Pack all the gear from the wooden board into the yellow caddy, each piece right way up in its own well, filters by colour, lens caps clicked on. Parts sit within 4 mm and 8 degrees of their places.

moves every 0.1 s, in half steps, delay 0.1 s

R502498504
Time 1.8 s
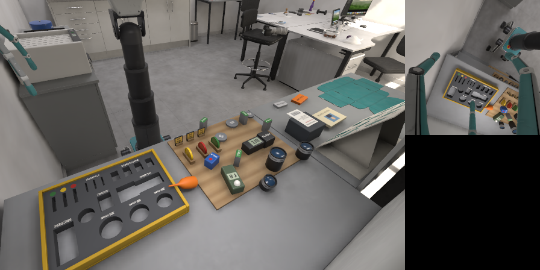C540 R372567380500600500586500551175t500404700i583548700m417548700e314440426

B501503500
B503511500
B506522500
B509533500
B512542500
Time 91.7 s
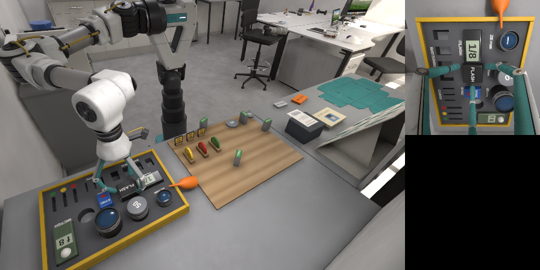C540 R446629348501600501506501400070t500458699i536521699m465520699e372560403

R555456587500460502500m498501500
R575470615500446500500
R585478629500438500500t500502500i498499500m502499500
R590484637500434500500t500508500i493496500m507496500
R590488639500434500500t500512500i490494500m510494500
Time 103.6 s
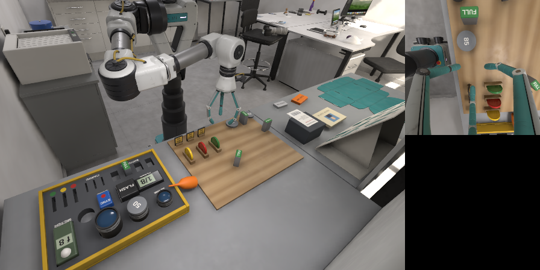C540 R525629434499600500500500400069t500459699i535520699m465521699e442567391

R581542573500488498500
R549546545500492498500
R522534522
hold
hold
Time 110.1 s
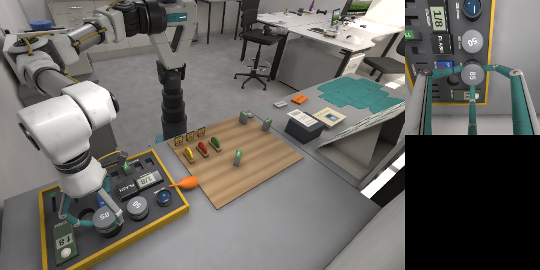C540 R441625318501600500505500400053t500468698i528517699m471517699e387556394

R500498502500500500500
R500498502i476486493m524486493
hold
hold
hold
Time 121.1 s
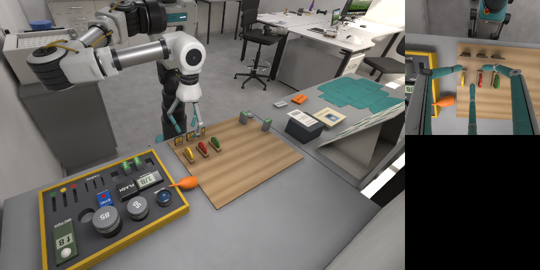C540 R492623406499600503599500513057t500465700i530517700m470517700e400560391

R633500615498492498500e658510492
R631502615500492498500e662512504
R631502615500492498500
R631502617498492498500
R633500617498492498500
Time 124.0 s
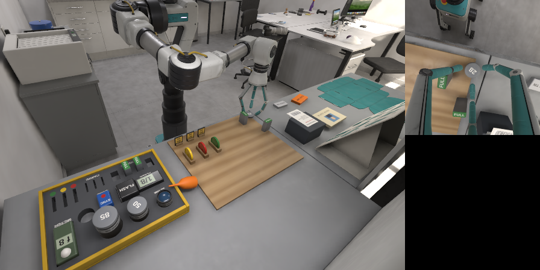C540 R562637464500600500596500528057t500465700i530517700m470517700e485568414

R500536504t500506500i495497500m505497500
R500536502
R500524502t500506500i495497500m505497500
Rt500506500i495497500m505497500
R500504502t500501500i499499500m501499500
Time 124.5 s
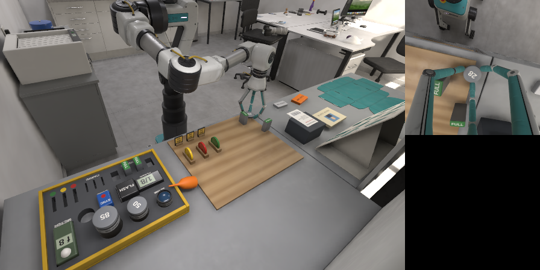C540 R562643464500600500596500528044t500472700i525514700m475514700e485572414

Rt500508498i490494497m510494497
Rt500515495i481489493m519489493
Rt500521494i474485491m525486491
Rt500520494i475486491
hold
Ri476485491m524485491
hold
R500490502
R500474502
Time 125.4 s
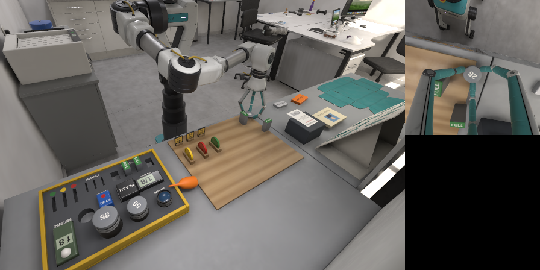C540 R562644464500600500596500528041t500474699i523514699m477514699e485572414

R500454502
R500442502
R500434502
R500432502
R492434492500498500500
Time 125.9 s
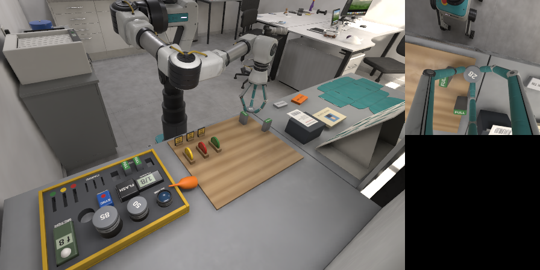C540 R562634464500600500596500528041t500474699i523514699m477514699e485568413

R476438470500494500500
R455450436500492500500
R429466401500488502500
R413478375500484502500e387484421
R402490363500482502500e369488421
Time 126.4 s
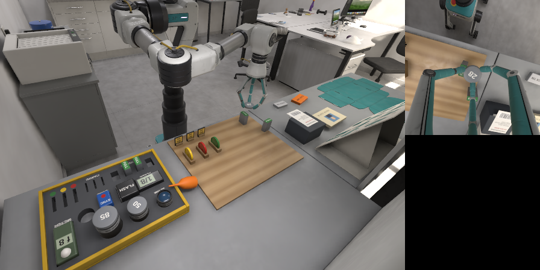C540 R554624453500600500595499533041t500474699i523514699m477514699e478563407

R398494359500482500500
R398498359500482500500
R398498357498482502500
R398500357498482502500
R398500359498482502500
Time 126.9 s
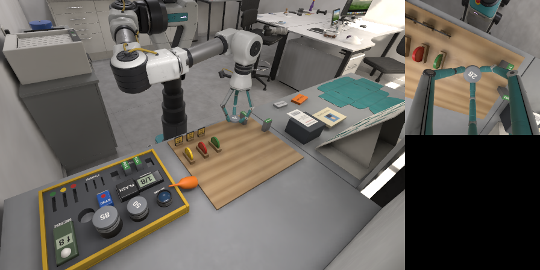C540 R533623424501600501589499545041t500474699i523514699m477514699e450561393

R398498359500482502500
R398498359500482502500e374486485
R400498357498482502500
R400498357498482502500
R400498357498482502500
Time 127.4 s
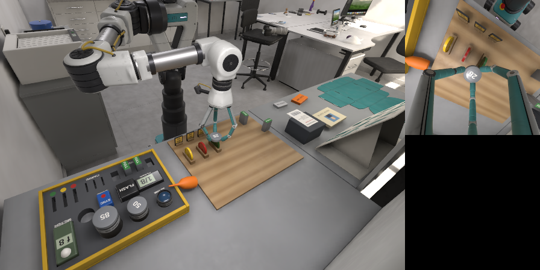C540 R512624394500600501583499556041t500474699i523514699m477514699e423559388

R398498359498482500500
R398498359498482500500
R398498357498482500500e426488511
R398498357498482502500e438486511
R400504359498482502500e454490509
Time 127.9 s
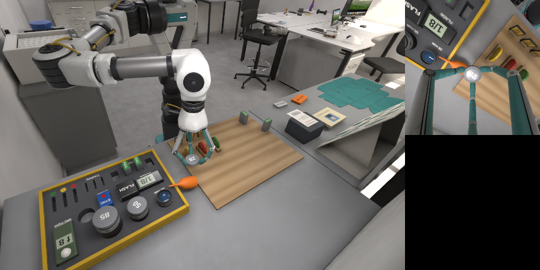C540 R492624365500600501575499566041t500474699i523514699m477514699e405558390

R404510365498484500500e462496508
R419522387498486500500
R443532421498490500500
R468534456
R486522482
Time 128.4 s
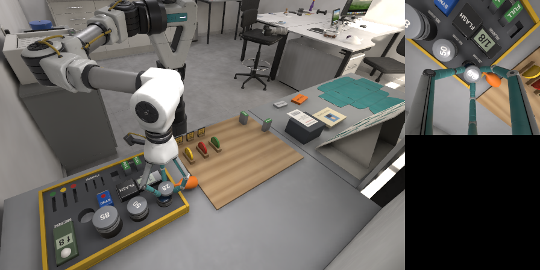C540 R475628341500600501568499573041t500474699i523514699m477514699e398557391

R496510496
hold
hold
Rt500518495i476484491m523484491
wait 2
R502496504
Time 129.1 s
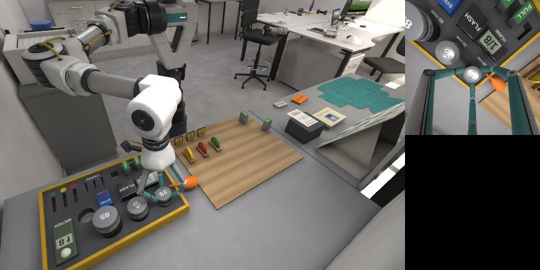C540 R474631339500600500568500573041t500473699i523513699m477513699e397558391

R502494504
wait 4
R502500504
R502502504502500500500
R504506504
R502508504502500502500
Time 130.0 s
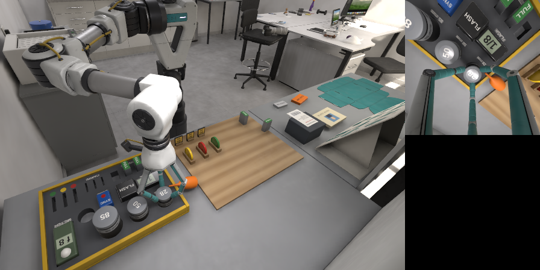C540 R474631340500600500568500574041t500473699i523513699m477513699e398558391

R502510504
R500512502
R500512502
R500516502
R500518502
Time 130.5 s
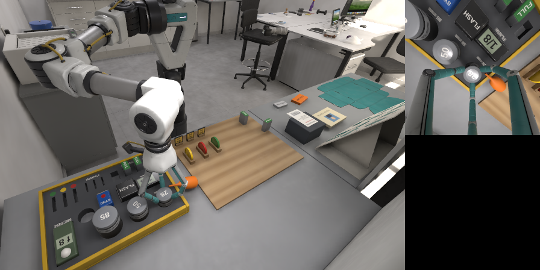C540 R474632340499600501568500574041t500473699i523513699m477513699e399559391

R500522502
R500522502m522486493
R500498502
Rt500520495i475487492m523487493
hold
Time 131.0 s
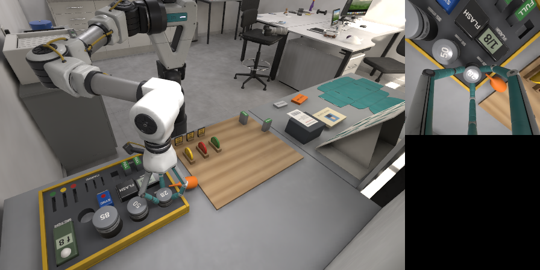C540 R474633340499600501568500573041t500473699i524513699m478513698e399559391

hold
Rm524485492
hold
Rt500512497i485491496m515491496
R500500504t500502500i497498500m503499500
Rt500499500i501500500m499500500
Rt500499500i501501500m499501500
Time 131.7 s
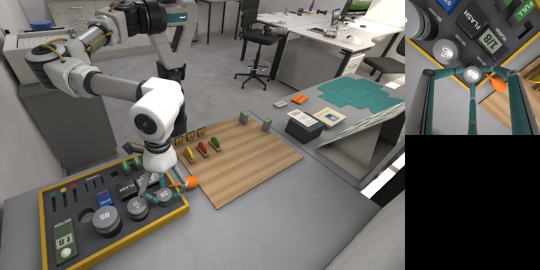C540 R474632340499600501568500574044t500471699i525514700m476514699e399559391

R500492504t500499500i501501500m499501500
R500474504t500498500i502501500m498501500
R506456510500498500500t500497500i502502500m497501500
R522444526500494500500m498501500
R547446549500488500500i501501500m498501500
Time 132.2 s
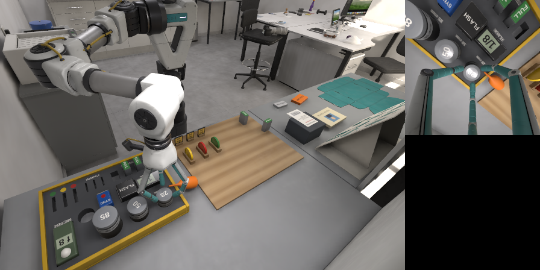C540 R475629340499600501567500574050t500468699i527516700m473516699e399558391

R579458577500480500500
R601472599500474500500i501501500e544494492
R615484613500472500500m499500500e560498489
R619490619500470500500t500504500i496497500m503498500e566500491
R619494621500470498500i496497500m504498500e578504491
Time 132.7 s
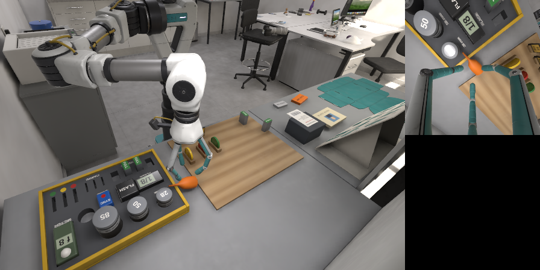C540 R492622357499600501556500583052t500468699i528517700m472516699e406556389

R619494621500470498500t500504500i496497500m504498500
R619496621500470498500t500504500i496498500m504498500
R619496621500470500500t500501500m502498500
R621496621500470500500t500507498i490494497m509494497
R621496621500470500500t500500501i499500500m500499500e610500511
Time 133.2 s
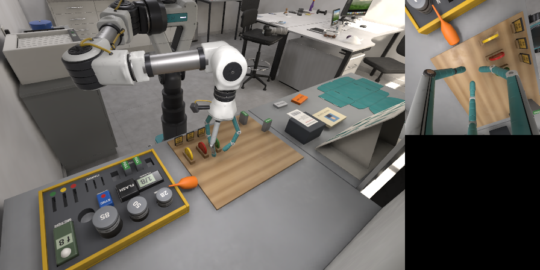C540 R517621380499600500537500593038t500474699i521512699m478513699e424557388

R619496621500470498500t500506499i492496498m508496498
R619494621500470498500t500499501i504503502m497502502
R619494619500470498500i504502501
R619494619500470498500t500497501
R619496621500470498500
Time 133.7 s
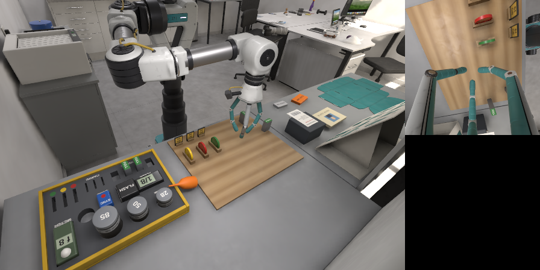C540 R542621404499600500516500599034t500476699i520512699m480512699e449557392

R619496621500468498500e627494559
R619498621500470498500e625490567
R619500619500470498500
R613510615500472498500
R599520599500474498500
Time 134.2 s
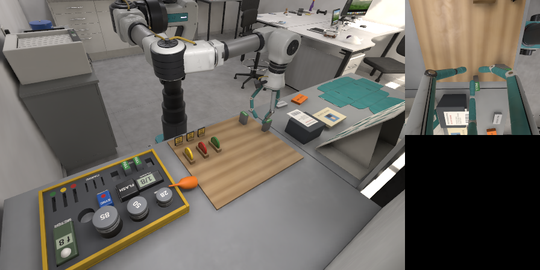C540 R566621428500600500495499600036t500476699i521512699m479512700e475556404

R567534571
R536536542500490498500
R514526518
hold
R502504504
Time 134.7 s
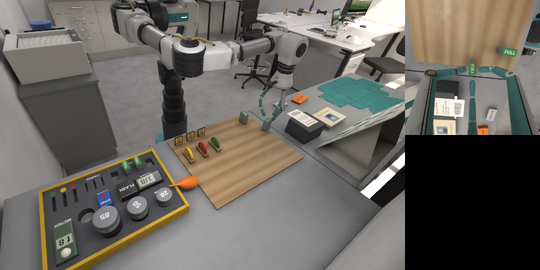C540 R578627439500600501485499599036t500476699i521512699m479512700e488558414

hold
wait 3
R498498500
R498500500
hold
R498500502
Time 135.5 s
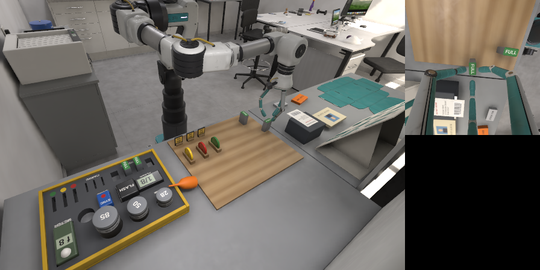C540 R578627439501600501484499599036t500476699i521512699m479512700e488559414

hold
hold
R498512502
R498526502t500503500i498499500m503499500
R498536502t500505500i496498500m505497500
R500536502t500505500i496498500
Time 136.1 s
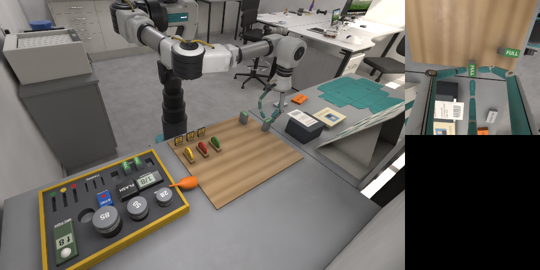C540 R577631439500600501484499599030t500479699i519511699m482511700e488561414

R500526502t500505500i496497500m505497500
Rt500505500i496497500m505497500
Rt500501500i496497500m501500500
Rt500504499i494497498m506497498
Rt500512496i486492494m515491494
R500500502t500519493i478487490m524486490
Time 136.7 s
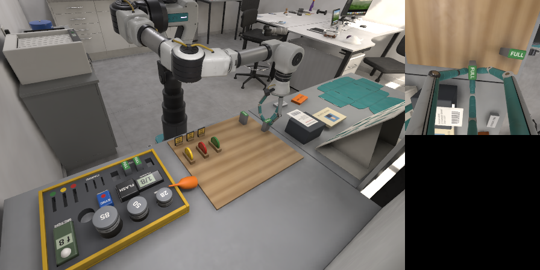C540 R577634439501600501484499599022t500482700i515509700m485509700e488563415

Rt500519493i477486490m524486489
hold
Ri478485490
Rm522487490
R500486502
R498466502
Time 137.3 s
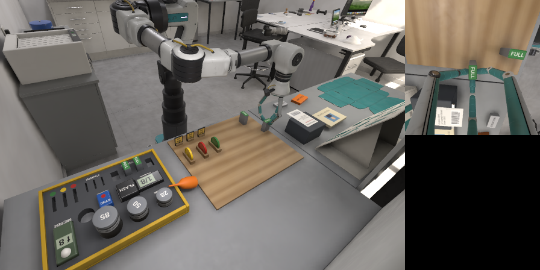C540 R577634439500600501484499599018t500485699i514509699m487507699e488563415

R482436492500508500500
R454410479500518500500e464456460
R418406457500532500500e427456435
R383424439500544500500i478484490e397468419
R359452428500554500500
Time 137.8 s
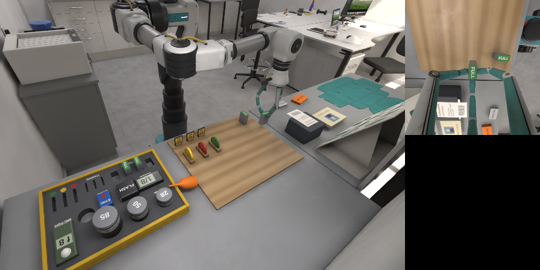C540 R569621434501600500496500600018t500485699i514509699m487507699e483557409

R349474422500558502500
R343490420502562502500
R343496420502562502500
R343498420502562502500
R343498422500562502500e336502462
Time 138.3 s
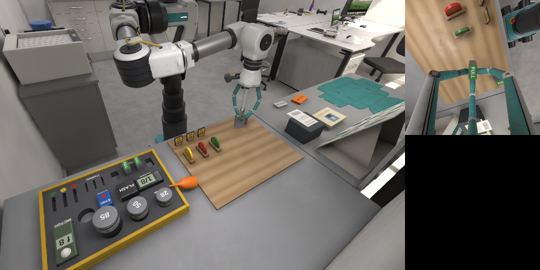C540 R538617418502600500536499593018t500484699i514509699m487507699e453557393

R345500422500562502500e334498474
R343500422500562502500
R345498422500562502500
R345498422500562502500i479483490
R345498422500562502500
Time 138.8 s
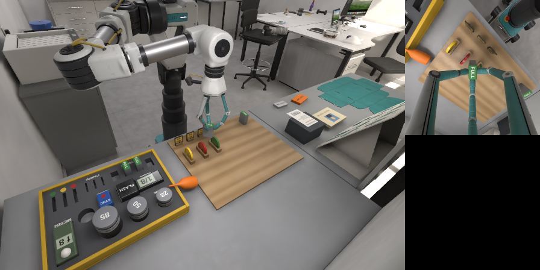C540 R506617401502600500573499569018t500484699i514509699m488507699e419557388

R345498422502560502500
R343500422502560502500
R345500420500562502500e347486554
R349510424500560502500e361486560
R361522430500556502500e381488559
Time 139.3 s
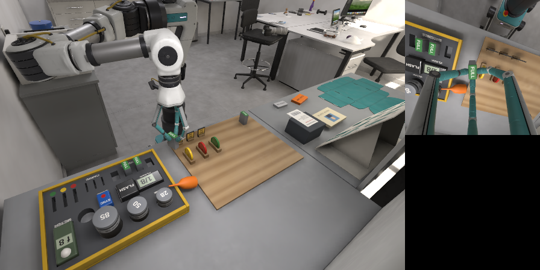C540 R474617385502600500595498532018t500484699i515508699m488507699e386556395

R387536443500544502500
R430546465498528502500
R464542484498514502500
R488526496i478484489m520487491
hold
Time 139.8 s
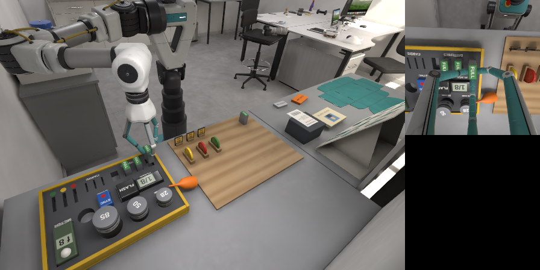C540 R456625376501600500600499508018t500484699i515508699m488507699e369556404

R500502502
hold
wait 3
R502496504
R504496504
hold
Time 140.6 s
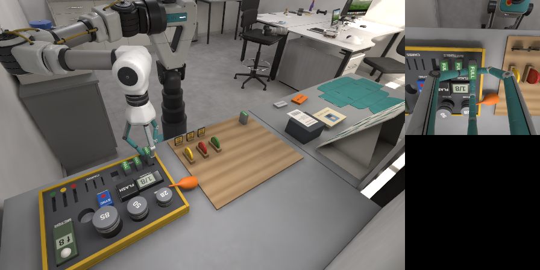C540 R456626375501600499600499507018t500484699i515508699m488507699e368556404

hold
hold
hold
R502498502502502500500
R502500500504506502500
R502504500
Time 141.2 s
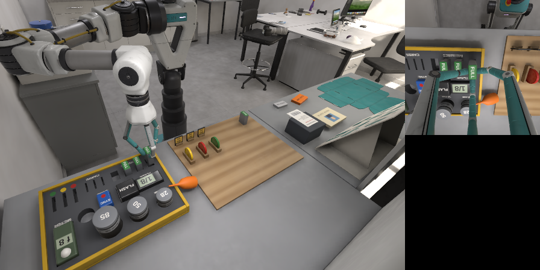C540 R456626375501600500600499507018t500484699i515508699m488507699e369556404

R502508500
R502510504
R500510504
R500510504
R502510502
